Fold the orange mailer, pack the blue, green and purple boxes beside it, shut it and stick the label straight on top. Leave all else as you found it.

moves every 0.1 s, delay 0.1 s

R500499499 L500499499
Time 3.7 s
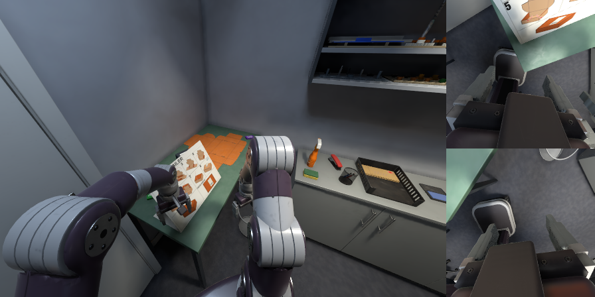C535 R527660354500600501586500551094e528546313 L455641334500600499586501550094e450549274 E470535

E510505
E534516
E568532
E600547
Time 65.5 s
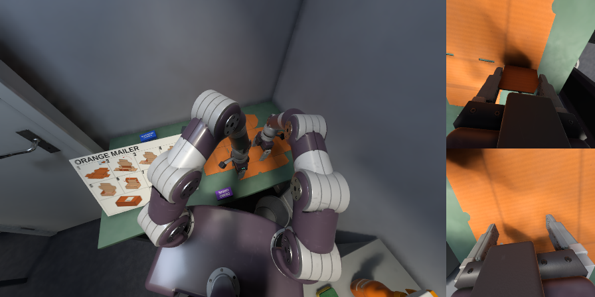C555 R552674368482598495472499596093e559571318 L520672337500600500529499404068e498552312 E512554

R508499479500513500500 L495501493500512501500
R508499479500512500500 L495501494500512501500
R508499479499512500500 L495501495501512500500
R507500479499512500500 L496501495501512500500
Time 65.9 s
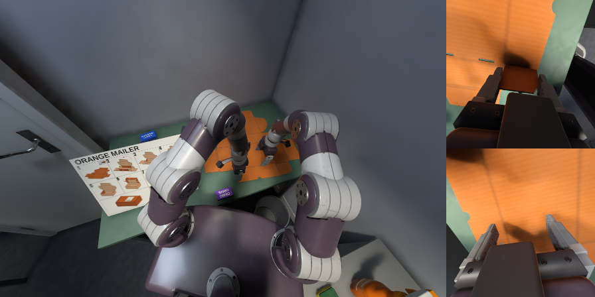C555 R555674360481598499489499599093e561566313 L518672335500600499512499401068e498551311 E512554

R507500479500512500500 L496501496500512501500
R507499479500512499500 L497501496500513501500
R507499479499512499500 L498501497501513500500
R506499480499512500500 L498501497501512500500
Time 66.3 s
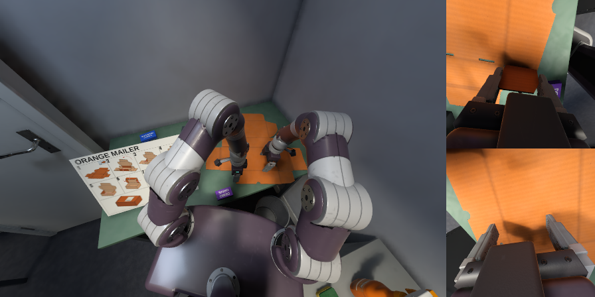C555 R558673352481598502507499600093e563561309 L517672334500600499494499400068e497551311 E512554

R504500483500510500500 L498501498501509500500
R503500488500507500500 L499501499501507500500
hold
R500499498
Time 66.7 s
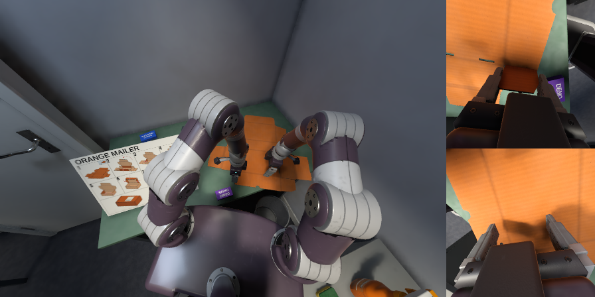C555 R560674346481598504519499598093e564559306 L517672333501600500482500402068e497551311 E512554

hold
hold
R512499507500500498500 L512500497500501499526
R525498515499500496500 L524499497500501496500
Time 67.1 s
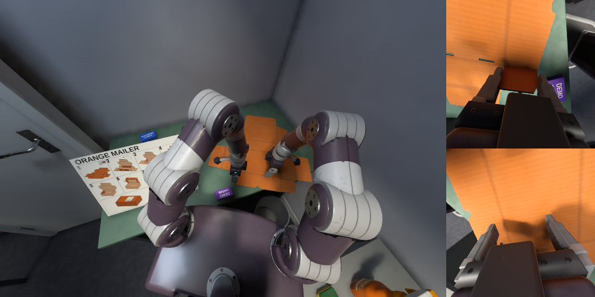C555 R562673347482598504520500598093e565559306 L519672333501600499481499402068e498551311 E512554

R536498521499500496500 L532498507500501495500
R541498525500500496460 L531498520499500494500
R544497526500500495460 L528498530499500494500
R544497526499500495460 L524499536499500494500
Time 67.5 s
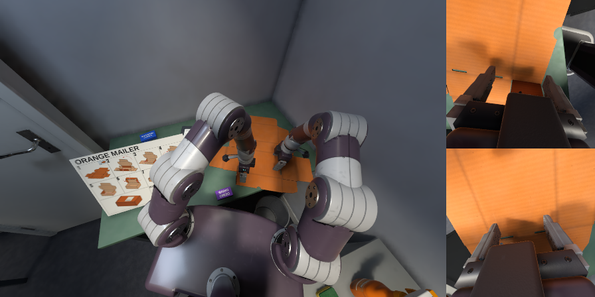C555 R576673356487599503520500598070e570563309 L530671338507600498481499402094e501553312 E512554

R543497526499500495475 L521499538500500494500
R543497526499500494500 L520498537500500494500
R543497526500500494500 L517498531500500494500
R543497525500500495500 L513499523500500494500
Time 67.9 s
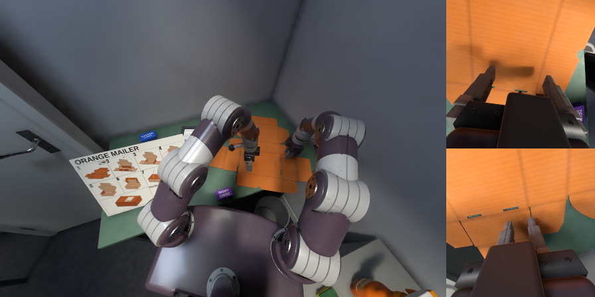C555 R596672368494600501520500598030e579573315 L540671354515599496481499402094e502562320 E512554

R535498521500500495500 L506499512
R525498515501501494500
R513498507
R504498502501500498500 L499499499
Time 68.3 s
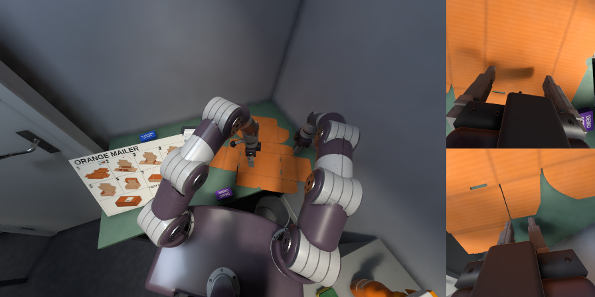C555 R607671374500600501520499598030e583579317 L542671357518598496481500402094e502563321 E512554

R500499500
hold
hold
hold
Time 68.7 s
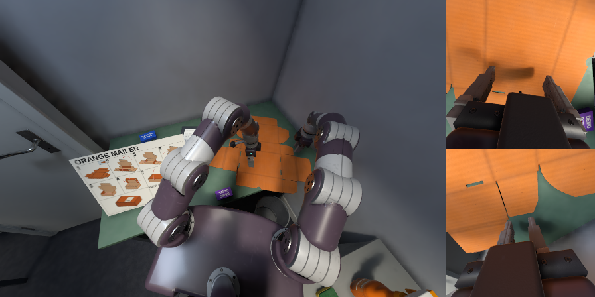C555 R608671375501600501520498598030e583580318 L542671357519598497481500402094e502563322 E512554

L498499498
R498498499
hold
L499499499
hold
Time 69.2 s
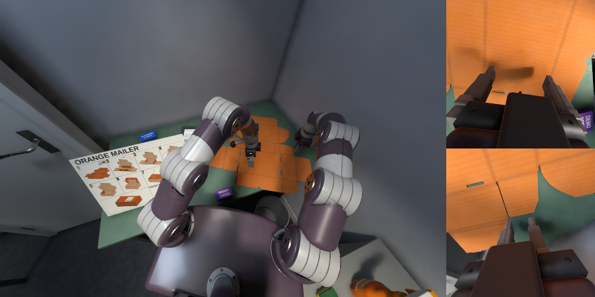C555 R608671375501600501520498598030e583580318 L542671357519598497481500402094e502563321 E512554

hold
R505513501500498500500 L504512499499499500500
R511525503500497500500 L508524499
R509526502 L507524499500499500500
R504516501500499500500 L503516499
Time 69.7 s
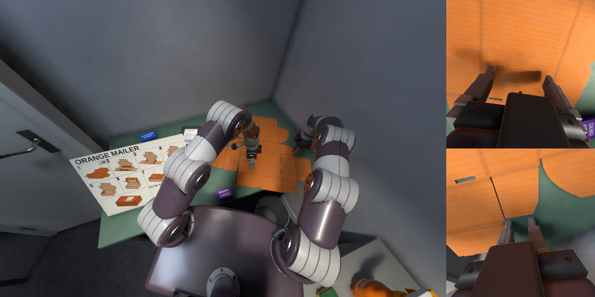C555 R611679375500600501517499598030e585587319 L544678357518598496482499402094e504569323 E512554

R499506499 L499509498
L498508499
L498509499
hold
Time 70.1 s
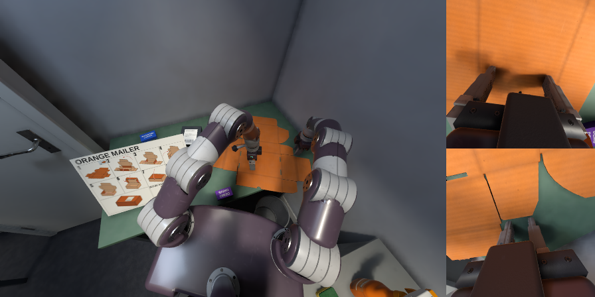C555 R611680376500600502517498599030e586589321 L545680358519598496482499402093e505570325 E512554

hold
R495502500499497500500 L498510499
R491501501499495500500
R491500501500496500500 L498511499
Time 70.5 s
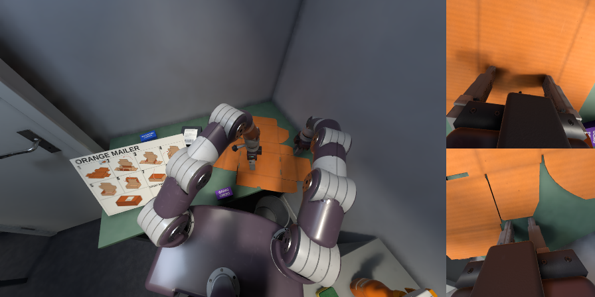C555 R610680377500600501513499599030e585589321 L544680358518598496482499402093e505570325 E512554

R493499501502498500500
R493498501506499500500
R493497500510500500500
R494496499511505500500
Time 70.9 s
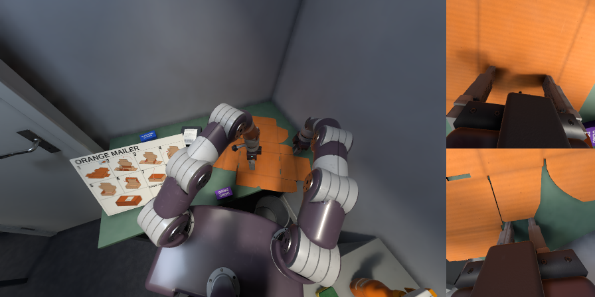C555 R609679377502600507513493599030e584586321 L544680358518598496483499402093e505570325 E512554

R495496498508509500500
R496493498506507500500
R495491499505503500500
R494489500504500500500
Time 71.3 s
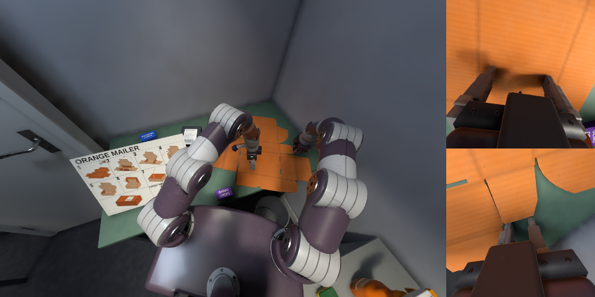C555 R609677377506598520522479595029e583577316 L544680358518598496483499402093e505570325 E512554

R493488500502500500500
R491485500495501502500
R489483500487503504500
R485482501485503504500
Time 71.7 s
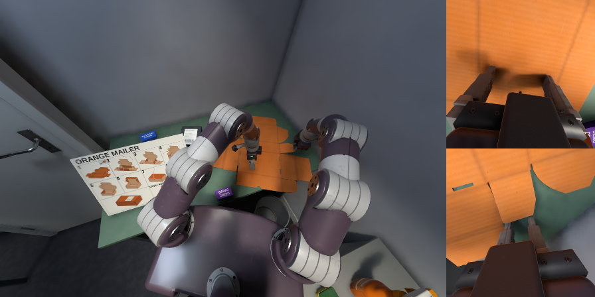C555 R607670377504599514523485596030e582575316 L544680358518598496483499402093e505570325 E512554

R481482503488501502500
R476484504493497501500
R472487505497494499500
R469491507499490499500
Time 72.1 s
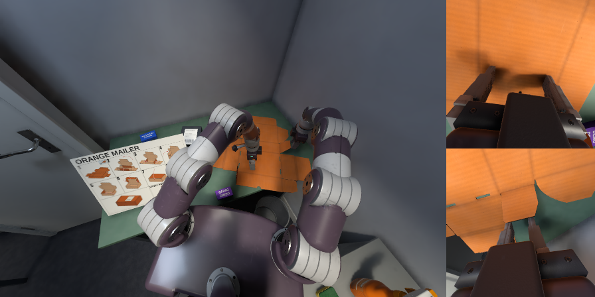C555 R600665378503600503521497598030e579575319 L544680358518598496483499402093e505570325 E512554

R468496507499488499500
R468504506499492501500
R469511506499499502500
R475518504498505503500
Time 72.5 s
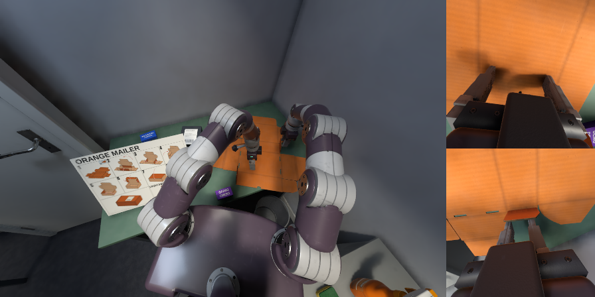C555 R587664381503600502509498600030e572574320 L545680358518598496483499402093e506570325 E512554

R480523503498507503500
R487523502499505502500
R493521501
R497518500
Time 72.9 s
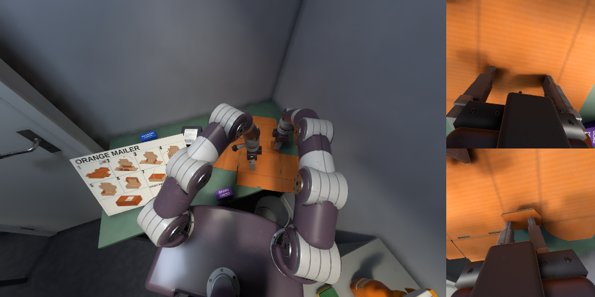C555 R580674382500600500516500599030e569581324 L545680358518598496483499402093e506570325 E512554

R498514500
R499508500
hold
hold
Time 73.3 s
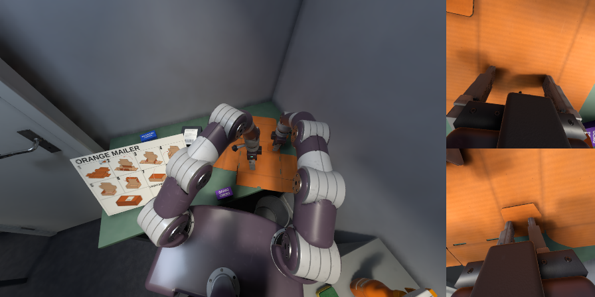C555 R580677382500600500516500599030e569583325 L545680358518598496483499402093e506570325 E512554

R500492494500500502500
R500482487500500503500
R497478476500500504500
R493484466500500504500
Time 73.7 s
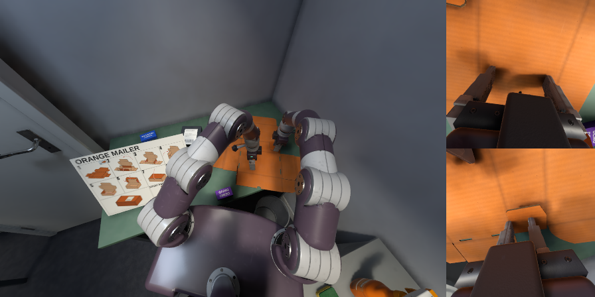C555 R579672377496600501517500599030e569575321 L545680358518598496483499402093e506570325 E512554

R493491468500500504500 L499508498
R493496474500500504540 L498504498501501500460
R489499479500500505540 L497493500501501501460
R483501479500500505540 L495481504501500502460
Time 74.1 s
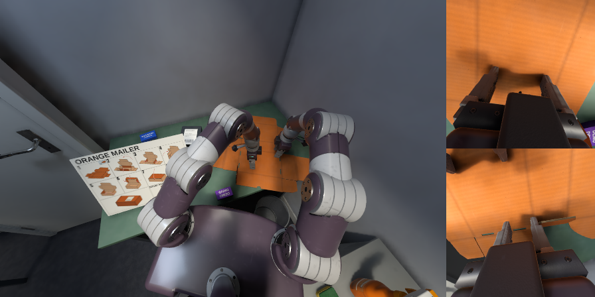C555 R576670366492600502517500599054e569567315 L544679357518598496482499402067e505570324 E512554

R477504476500500505526 L485477515501500503476
R475507475500500505500 L473482525501500504500
R482512482500500505500 L466491531501500504500
R491516492500500504500 L464498532501500504500
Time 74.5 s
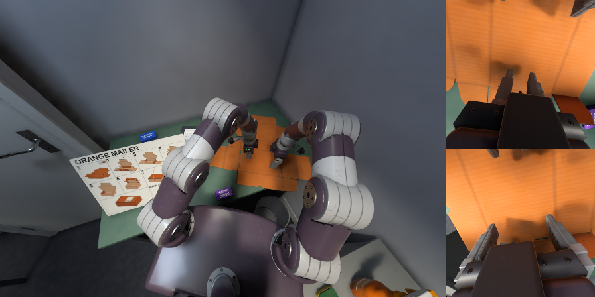C555 R567673356484599502517500599094e567563311 L535672366513599497482499402030e500566326 E512554

R497516498500500503500 L464500534501500504500
R499513499 L464500533501500504500
R500510499 L463500532502500504500
R500509499 L463500532502500504500
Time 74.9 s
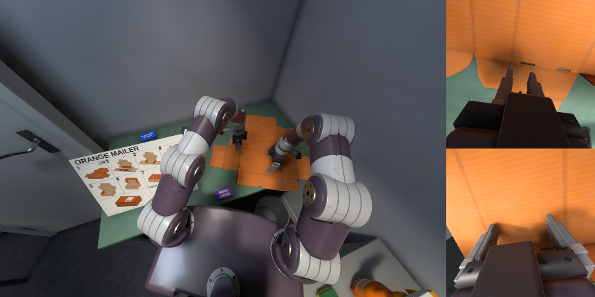C555 R567678356481598503517500599094e568567312 L520672380508600498482499402030e493570333 E512554

R500509498 L464504533501500504500
R499509498 L467510532501500504500
L478517521501500505500
L490520509501500504500
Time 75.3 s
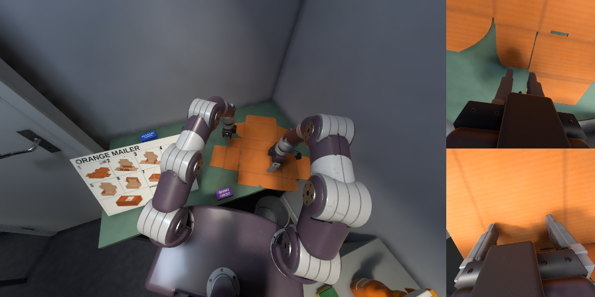C555 R567679356482598504517499599093e569567313 L508676392502600499482499402030e488578340 E512554

L498518501501500503500
L500513500
L501508500
hold
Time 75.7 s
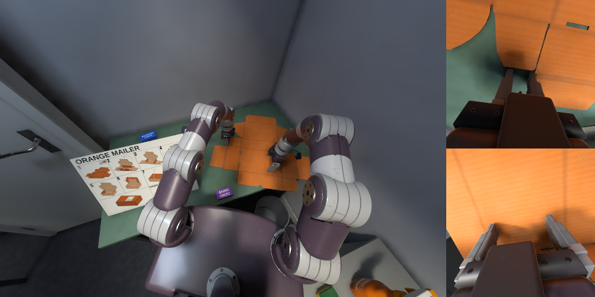C555 R567679357482598504517499599093e569567313 L507681393500600499482499402030e488582341 E512554

hold
R499510498 L504501503501502500500
L507500506501504500500
R499511498 L508500506501503499500
L505499503503501499500
